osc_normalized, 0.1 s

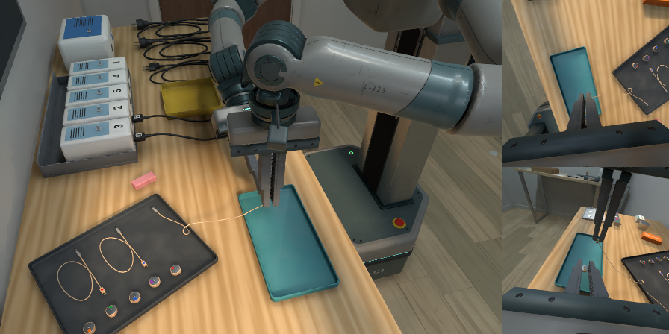R 507 453 61, -8 83 -55, 100 9 0, 15. L 525 522 106, 0 1 -100, 99 -11 0, 5. Camera 673 958 605, -19 -71 -68, -97 26 0

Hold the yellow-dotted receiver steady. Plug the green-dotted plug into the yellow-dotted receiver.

[0.000, 0.000, 0.000, 0.000, 0.000, 0.000, 0.99, -0.028, -0.008, -0.068, 0.002, 0.001, 0.059, 1.00]
